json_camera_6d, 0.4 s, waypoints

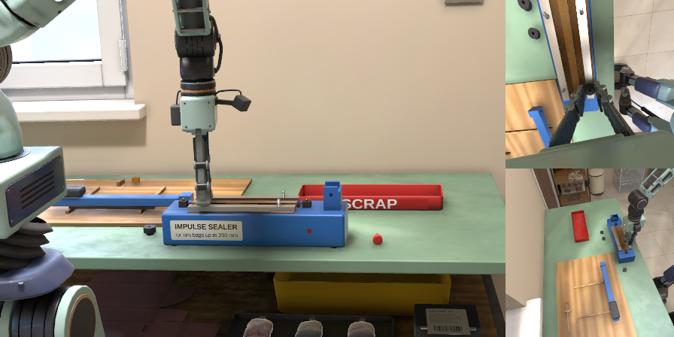R -91 43 1559, 4 97 23, -1 23 -97, 22. Base. Camera 504, -5 -97 -23
{"arm": {"position": [-0.091, 0.043, 1.559], "rotation": [0.999, -0.033, -0.020, -0.012, 0.230, -0.973], "gripper": 0.022}, "base": [0.000, 0.000, 0.000]}

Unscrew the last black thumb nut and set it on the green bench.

{"arm": {"position": [-0.090, 0.041, 1.558], "rotation": [0.991, -0.066, 0.118, 0.130, 0.225, -0.966], "gripper": 0.037}, "base": [0.000, 0.000, 0.000]}
